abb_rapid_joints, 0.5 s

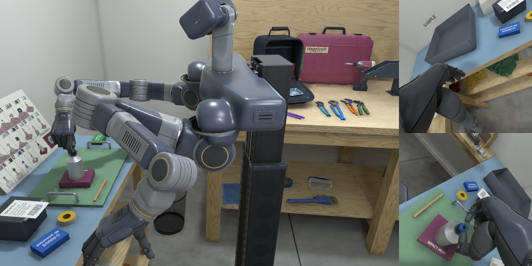R joints 36 84 -74 61 112 -87 -69, 549 -151 145, 0 1 -100, -9 100 1, 13, tips 18 27 107, 19 65 109, 7 45 63, -10 42 56, -22 42 51. L joints -1 110 84 125 -79 -104 -122, 296 407 183, 0 0 -100, -100 0 0, 96, tips 15 12 123, 21 -106 124, 4 -106 125, -13 -107 122, -28 -104 102. Torso joints 561. Base. Camera 180 924 699, -8 -90 -42, -100 9 1
T_ROB_R: MoveAbsJ [35.8,83.8,-74.5,61.4,112.5,-87.4,-69.2], vmax, fine, tool0;
T_ROB_R: g_MoveTo 12.8;
T_ROB_R: Set_thumb [17.9,27.0,106.8];
T_ROB_R: Set_index [18.7,64.7,108.6];
T_ROB_R: Set_middle [6.6,44.8,63.2];
T_ROB_R: Set_ring [-10.0,42.4,56.1];
T_ROB_R: Set_little [-22.0,41.6,50.8];
T_ROB_L: MoveAbsJ [-0.7,110.4,84.1,125.1,-79.2,-103.8,-122.3], vmax, fine, tool0;
T_ROB_L: g_MoveTo 96.0;
T_ROB_L: Set_thumb [15.1,12.0,123.1];
T_ROB_L: Set_index [21.1,-105.7,124.2];
T_ROB_L: Set_middle [4.0,-106.2,125.3];
T_ROB_L: Set_ring [-12.5,-106.9,121.5];
T_ROB_L: Set_little [-28.1,-104.4,102.2];
Set_torso [560.7];
Set_base [0.0,0.0,0.0];

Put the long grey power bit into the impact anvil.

T_ROB_R: MoveAbsJ [36.7,84.5,-73.8,62.0,112.3,-87.1,-66.8], vmax, fine, tool0;
T_ROB_R: g_MoveTo 14.1;
T_ROB_R: Set_thumb [17.9,26.2,106.6];
T_ROB_R: Set_index [17.6,66.8,107.6];
T_ROB_R: Set_middle [6.6,43.9,73.8];
T_ROB_R: Set_ring [-9.9,40.1,65.2];
T_ROB_R: Set_little [-21.0,39.6,56.8];
Set_base [-0.1,0.0,0.0];
